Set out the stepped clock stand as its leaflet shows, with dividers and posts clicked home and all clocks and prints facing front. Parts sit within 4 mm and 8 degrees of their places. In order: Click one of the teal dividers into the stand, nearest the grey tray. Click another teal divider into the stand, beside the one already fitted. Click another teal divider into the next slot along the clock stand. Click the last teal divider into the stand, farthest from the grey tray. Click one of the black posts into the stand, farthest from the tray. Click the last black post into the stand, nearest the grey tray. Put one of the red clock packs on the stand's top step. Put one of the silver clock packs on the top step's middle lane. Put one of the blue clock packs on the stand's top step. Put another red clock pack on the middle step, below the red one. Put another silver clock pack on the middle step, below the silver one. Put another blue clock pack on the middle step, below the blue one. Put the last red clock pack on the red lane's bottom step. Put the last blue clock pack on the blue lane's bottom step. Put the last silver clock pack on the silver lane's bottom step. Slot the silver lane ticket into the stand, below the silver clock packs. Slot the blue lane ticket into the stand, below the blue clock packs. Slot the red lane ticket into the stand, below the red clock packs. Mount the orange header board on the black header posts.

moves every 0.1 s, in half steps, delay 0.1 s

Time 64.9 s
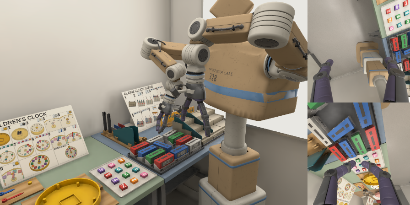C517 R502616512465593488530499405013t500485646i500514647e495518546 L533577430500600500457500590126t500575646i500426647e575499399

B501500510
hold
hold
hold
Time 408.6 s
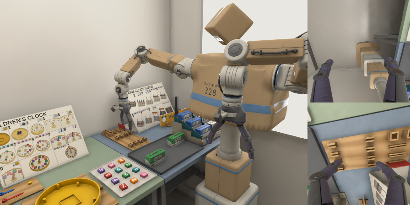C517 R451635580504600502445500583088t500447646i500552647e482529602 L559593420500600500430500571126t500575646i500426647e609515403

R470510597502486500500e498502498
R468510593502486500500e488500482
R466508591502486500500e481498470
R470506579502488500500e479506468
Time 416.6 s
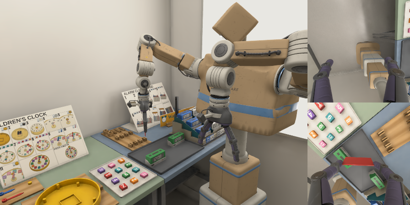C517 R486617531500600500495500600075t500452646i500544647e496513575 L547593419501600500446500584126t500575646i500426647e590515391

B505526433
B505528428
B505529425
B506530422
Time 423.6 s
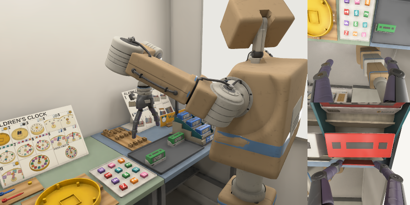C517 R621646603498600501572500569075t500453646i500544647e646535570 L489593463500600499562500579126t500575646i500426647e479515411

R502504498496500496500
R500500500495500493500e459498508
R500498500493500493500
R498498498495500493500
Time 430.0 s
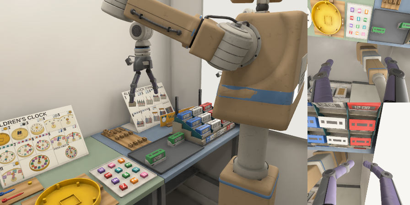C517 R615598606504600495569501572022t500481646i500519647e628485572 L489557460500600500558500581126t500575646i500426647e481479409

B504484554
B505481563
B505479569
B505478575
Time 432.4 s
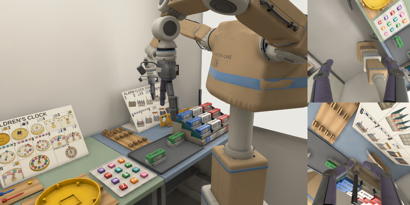C517 R497602613506600498522500597022t500481646i500519647e531488600 L509557417500600500482500598126t500575646i500426647e541479376

R543522529501564502500
R541522530501564502500
R543524529501564502500
R543524529503562500500
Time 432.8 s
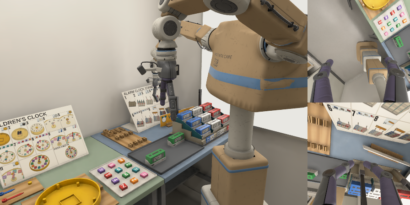C517 R504607618504600497561500579022t500481646i500519647e537492606 L509557417500600500482500598126t500575646i500426647e541479375

R542522531503562500500
R542522531503562500500
R544522530503562500500
R545522532503562500500
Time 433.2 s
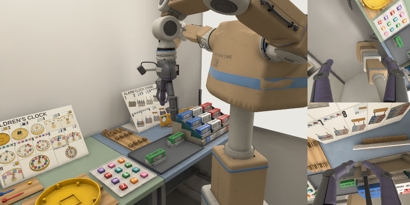C517 R514613626501600497593500537022t500481646i500519647e548500613 L509557417500600500482500598126t500575646i500426647e541479375

R543522533503562500500
R546522533503562500500
R546522533503562500500
R548522532502564499500
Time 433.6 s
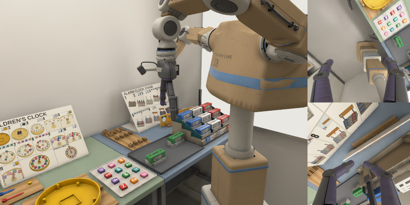C517 R521618633500600498600500497022t500481646i500519647e552504615 L509557417500600500482500598126t500575646i500426647e541479375

R548522532502562499500
R546522533503562500500
R546522533503560500500
R543520529502554499500
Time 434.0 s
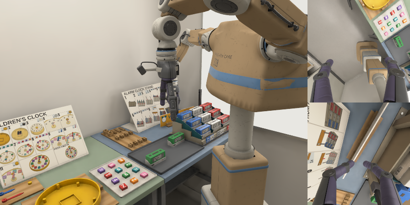C517 R532625642500600499584500446022t500481646i500519647e556509617 L509557417500600500482500598126t500575646i500426647e541479375

R536516523502546499500
R527510517502536499500
R521506512503526500500
R512500503
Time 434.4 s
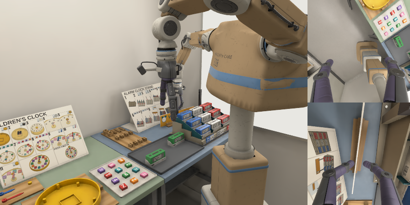C517 R538629647500600499565499424022t500481646i500519647e558512617 L509557417500600500482500598126t500575646i500426647e541479375

R507496500
R504496499500500500500
hold
hold
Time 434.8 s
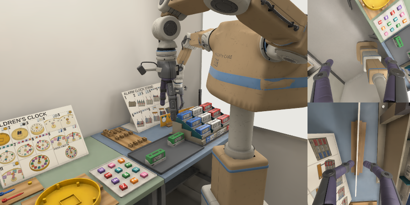C517 R539629648500600500560500420022t500481646i500519647e558513617 L509557417500600500482500598126t500575646i500426647e541479375

hold
hold
R501510502
R501524504
R501532502502502499500
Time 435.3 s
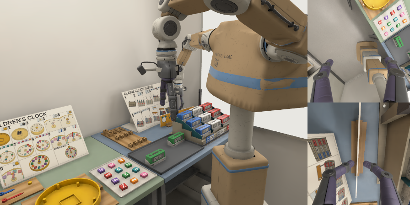C517 R539632649500600499561499420022t500481646i500519647e559518617 L509557417500600500482500598126t500575646i500426647e541479375

R504532499
R503532498
R503530498
R503528498
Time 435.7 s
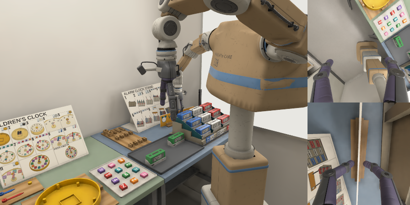C517 R539639649501600500560499420022t500481646i500519647e560526616 L509557417500600500482500598126t500575646i500426647e541479375

R502524496
R502512496
hold
hold
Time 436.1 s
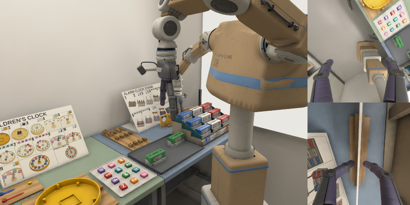C517 R539644649501600500560500420022t500481646i500519647e560533614 L509557417500600500482500598126t500575646i500426647e541479375

hold
hold
hold
R505494497
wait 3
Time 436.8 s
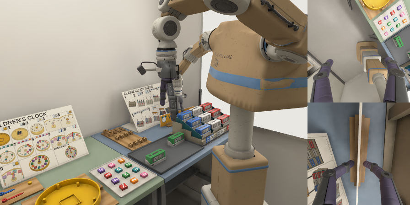C517 R539644649501600500560500420022t500481646i500519647e560533614 L509557417500600500482500598126t500575646i500426647e541479375

Rt500505500i500495500
hold
Rt500505500i500494500
Rt500505500i500494500
Rt500505500i500494500
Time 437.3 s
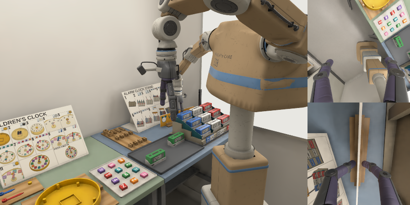C517 R539644649501600500560500420011t500486646i500514647e560533614 L509557417500600500482500598126t500575646i500426647e541479375

Rt500505500i500494500
Rt500505500i500494500
Rt500505500i500494500
Rt500504498i500493497
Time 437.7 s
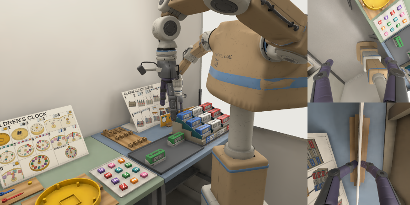C517 R539644649501600500560500420001t500491647i500509648e560533614 L509557417500600500482500598126t500575646i500426647e541479375

Rt500511494i500483490
Rt500517490i500473483
Rt500519489i500473483
Ri500473484
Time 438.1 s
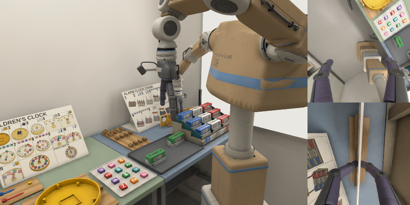C517 R539644649501600500560500420000t500492646i500507646e560533614 L509557417500600500482500598126t500575646i500426647e541479376

R503488498t500518490
R503476498
R503460498
R503440498
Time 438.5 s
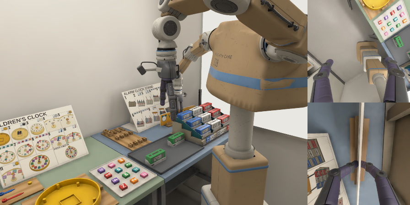C517 R539640649501600500560500420000t500493645i500507646e560527616 L509557417500600500482500598126t500575646i500426647e541479375

R503422498
R502404496
R504394495498500501500
R505392497
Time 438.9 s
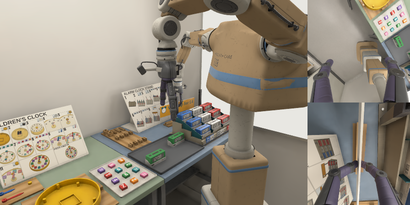C517 R539621648501600501560500420000t500493645i500507646e555504616 L509557417500600500482500598126t500575646i500426647e541479375

R504388499
R504390499
R503392498
R499392496
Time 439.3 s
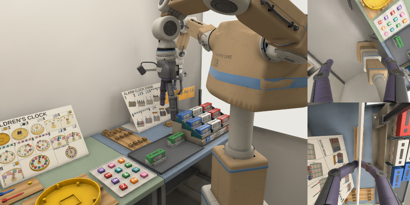C517 R539601648500600501560500420000t500493645i500507646e552488612 L509557417500600500482500598126t500575646i500426647e541479375

R485408479497494500500
R463434452497486500500
R445458434500480500500
R438478424500476500500
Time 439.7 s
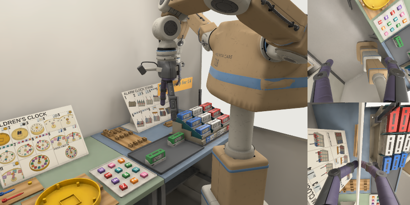C517 R531583639500600501567500426000t500493645i500507646e550470602 L509557417500600500482500598126t500575646i500426647e541479376

R436490421500476500500
R435492419498476501500e457486464
R435492419498476501500e463490470
R435492419498478501500e481498487
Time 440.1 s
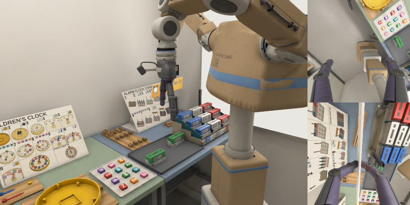C517 R519582625500600501578500437000t500493645i500507646e544467596 L509557417500600500482500598126t500575646i500426647e541479376

R435492419498478501500e489504498
R436492421498476501500e487512502
R437492419500476500500e480520502
R436490421500478500500e468520493
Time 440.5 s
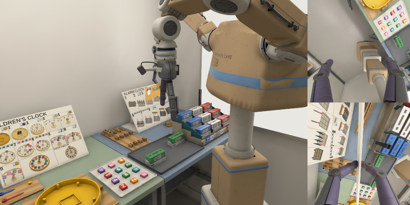C517 R502581605500600500589500454000t500493645i500507646e540468594 L509557417500600500482500598126t500575646i500426647e541479376

R438490424498478501500e462520488
R448492434498482501500e465522488
R459492446498486501500e469520488
R472494461498488501500e475514489
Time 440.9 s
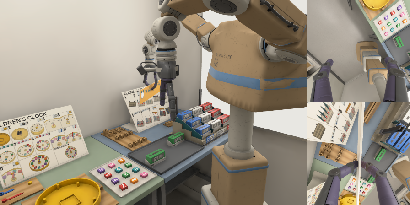C517 R490580591501600500594500466000t500493645i500507646e533471592 L509557417500600500482500598126t500575646i500426647e541479376

R484494474e481510491
R496496488e489506495
Re493506497
hold
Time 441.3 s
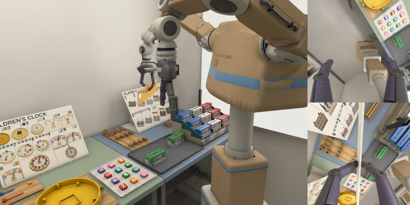C517 R487580588500600500595500469000t500493645i500507646e531472591 L509557417500600500482500598126t500575646i500426647e541479376

hold
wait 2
R503496500503498500500
hold
R503496498500500500500
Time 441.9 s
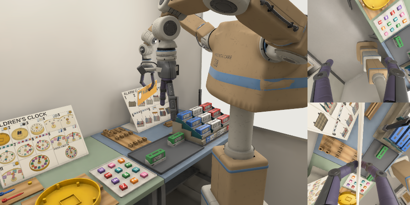C517 R487580588500600500595500469000t500493645i500507646e531472591 L509557417500600500482500598126t500575646i500426647e541479376

hold
hold
hold
B500501494
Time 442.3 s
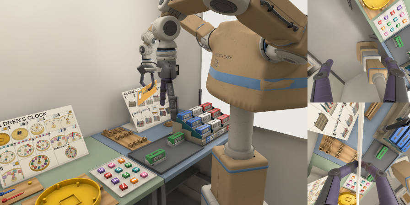C517 R487580588500600500595500469000t500493645i500507646e531472591 L509557417500600500482500598126t500575646i500426647e541479376

B499503482
B499504470
B498506459
B498507449
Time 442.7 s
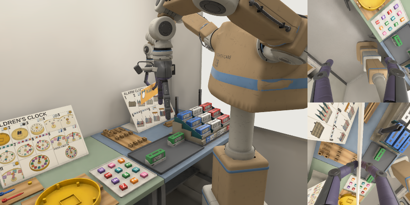C517 R495580593500600500593500463000t500493645i500507646e537472593 L505557421500600500489500599126t500575646i500426647e536479377

B498509439
B497510432
B497510428
B498511424
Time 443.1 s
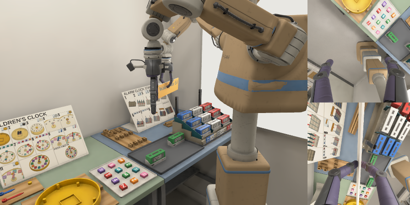C517 R525580607500600500583500444000t500493645i500507646e568472598 L497557437500600500511500599126t500575646i500426647e516479388

B497511424
B497511426
B498511429
B498510433
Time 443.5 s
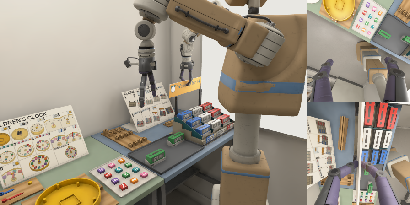C517 R557580614500600500568500427000t500493645i500507646e596472595 L492557455500600499533501595126t500575646i500426647e500479403

B497508441
B498507452
B499506461
B499503474
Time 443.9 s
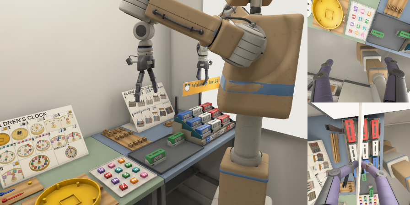C517 R578580615500600500557500418000t500493645i500507646e613472591 L491557466500600499546501589126t500575646i500426647e492479412

B499502486
hold
hold
hold
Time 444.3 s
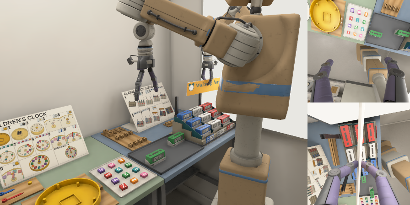C517 R583580615500600500554500416000t500493645i500507646e619472589 L491557469500600499549500587126t500575646i500426647e489479417

hold
R499496498
R478496506500494500500e480514507
R454494519500490500500e461522508
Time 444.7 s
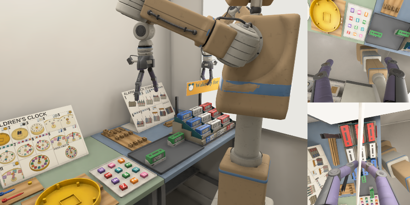C517 R582580615500600500555500416000t500493645i500507646e618472589 L491557469500600499549500587126t500575646i500426647e489479416

R430492531500486500500e436532508
R414492535502482501500e419532499
R416492534502482501500t500517491i500472483
R426494528502484501500
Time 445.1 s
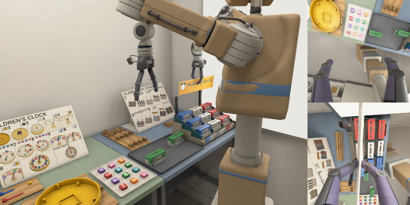C517 R566579623501600500564499423000t500493645i500507646e606478590 L491557469500600499549500587126t500575646i500426647e490479416

R450498518501488502500
R468502510501492502500
R487502503
R496498499
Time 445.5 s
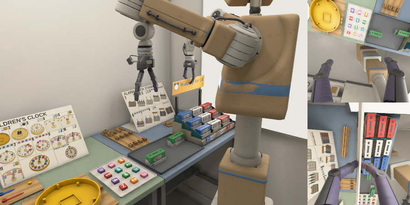C517 R556580627500600500570499428000t500493645i500507646e594483588 L491557469500600500549500587126t500575646i500426647e490479416

hold
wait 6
R503496497
hold
hold
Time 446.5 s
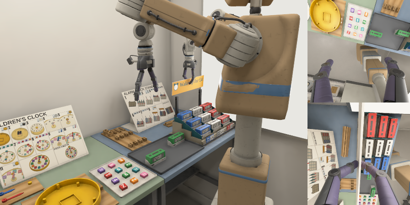C517 R555580627500600500570500428000t500493645i500507646e594483588 L491557469500600499549500587126t500575646i500426647e490479416

hold
R503498497499498498500e491516502
R503502495497498495500e486528505
R501506496495500495500e481534503
R503508497495502495500e477538502
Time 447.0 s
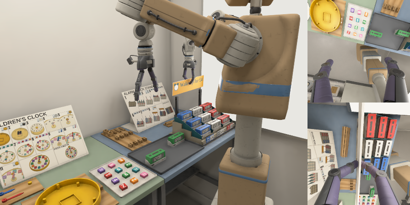C517 R556581627502600499570497429000t500493645i500507646e592487589 L491557469500600500549500587126t500575646i500426647e490479416

R503508495497500497500e481536503
R505508491499500498500e489522501
R506506493e488508497
R505506495500500500500e489504495
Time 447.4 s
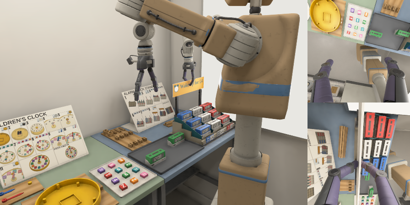C517 R556584627505600496570494429000t500493645i500507646e591491590 L491557469500600499549500587126t500575646i500426647e489479416

R503506495
R502506494
R502504494
R503500495
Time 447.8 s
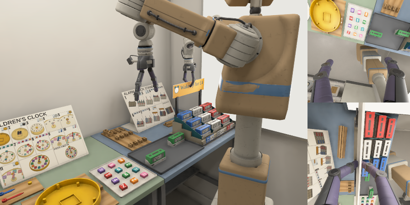C517 R556585627505600496570494429000t500493645i500507646e591491590 L491557469500600500549500587126t500575646i500426647e490479416

hold
hold
hold
hold
R501498496 L501500496
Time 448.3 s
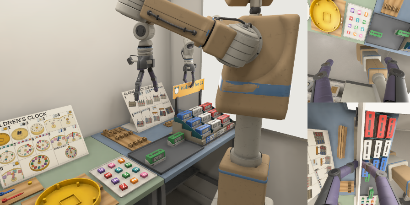C517 R556586626504600496570494429000t500493645i500507646e591491590 L491557469500600499549500587126t500575646i500426647e490479416

R501500496 L501504496
R503502495e493510496 L501506496e501508504
R503504495 L503506497e501510504
R501504496 L503506495e501510504
